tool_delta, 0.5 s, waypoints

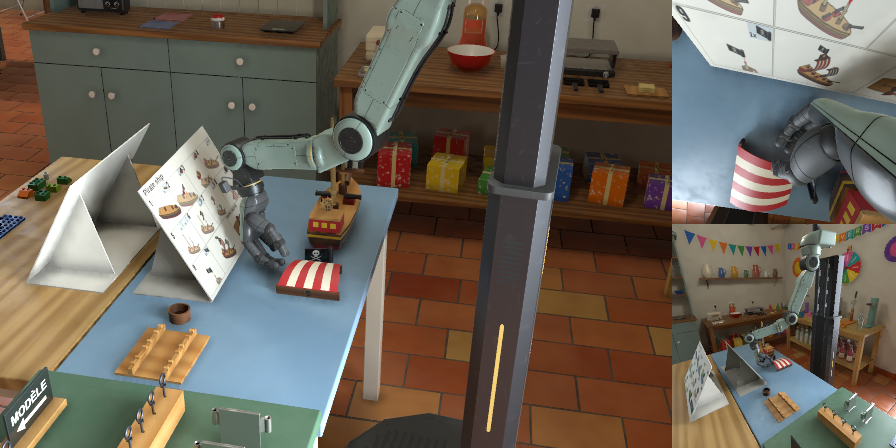R -124 913 1622, 69 50 -52, -40 86 30, 22, tips 19 36 148, 30 77 150, 8 77 150, -13 48 80. Base. Camera 963, 1 45 89, 100 -1 0

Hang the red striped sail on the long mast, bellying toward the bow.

R501481540501500500501t500500500i500500500m500500500r500500500 B500500500
